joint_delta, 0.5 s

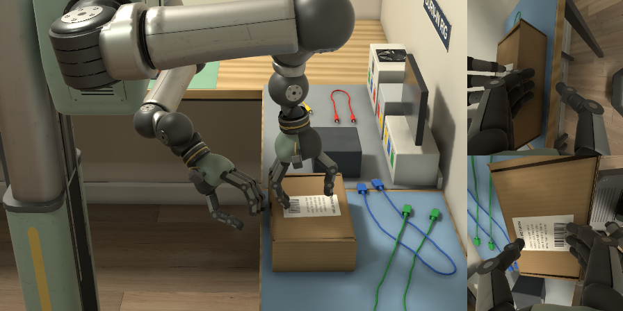R joints 100 6 -119 114 -66 -10 14, 423 -20 107, 17 -5 -98, -98 -3 -17, 69, tips 0 -44 145, 23 42 147, 0 43 146, -23 51 147. L joints 16 37 -106 127 63 -41 30, 300 -16 49, 65 -48 -59, -68 -2 -73, 34, tips 0 27 145, 23 -25 146, 0 -25 147, -23 -26 147. Torso joints 794. Base. Camera 336 -1308 943, -4 86 -50, 100 4 -2

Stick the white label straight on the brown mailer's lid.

R569647503579513578417499t500500500i500500500m500499500r500492500 L547718470634425562575501t500501500i500499500m500500500r500501499 T498 B500500500
